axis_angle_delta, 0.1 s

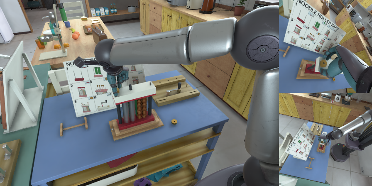R 534 278 243, -1 -1 -100, 94 -33 -1, 38, tips 15 19 124, 24 72 125, 6 73 125, -10 41 62, -21 39 56. Base. Camera -16 361 645, 75 -25 -61, -34 -94 -3

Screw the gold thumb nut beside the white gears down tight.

position: 0.0 0.2 0.1; rotation: 0.01 -0.02 1.00 31.2; gripper: 3.6; thumb: 0.0 0.2 0.0; index: 0.0 0.0 0.0; middle: 0.0 0.0 0.0; ring: 0.0 0.0 0.1; little: 0.0 0.0 0.2
base: 0.0 0.0 0.0
